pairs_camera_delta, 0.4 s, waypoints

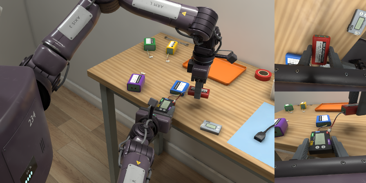R 92 56 1026, 41 -37 84, 91 23 -34, 53. L 211 0 1011, 1 80 59, -34 56 -75, 37. Camera 668, -2 -81 -59

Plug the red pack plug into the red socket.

R: position x=+0 y=+0 z=+0 grip=-16 | L: position x=+20 y=+53 z=-23 rotation rx=+0.2 ry=+18.9 rz=+13.9 grip=-12
